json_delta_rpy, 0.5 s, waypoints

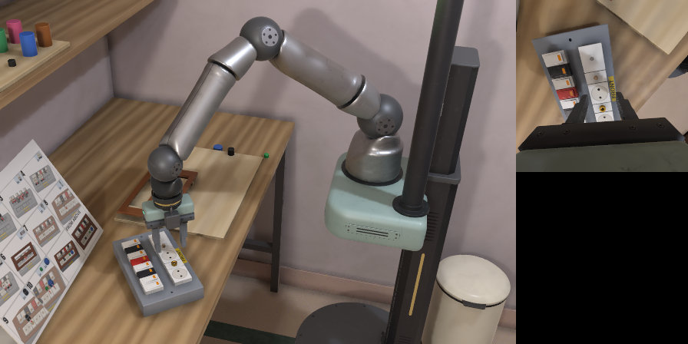R 476 378 80, 0 0 -100, -81 -58 0, 51. Base. Camera 23 1431 996, 19 -83 -53, -97 -24 2

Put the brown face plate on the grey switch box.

{"arm": {"position": {"x": 102.1, "y": -161.2, "z": 2.5}, "rotation": {"roll": 0.2, "pitch": 0.2, "yaw": -21.1}, "grip": 0.85}}
